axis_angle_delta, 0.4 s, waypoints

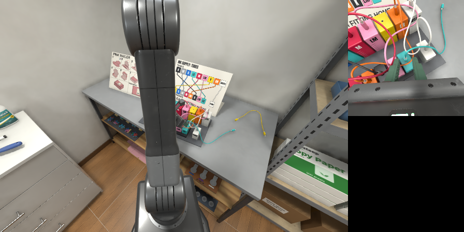R 428 -130 106, 33 -57 -75, -86 -52 2, 28. Base. Head -7 44. Camera -87 -10 672, 71 -9 -70, -12 -99 0

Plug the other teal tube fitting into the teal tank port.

position: -1.1 -1.7 10.9; rotation: -0.59 0.11 0.80 26.8
base: 0.0 0.0 0.0
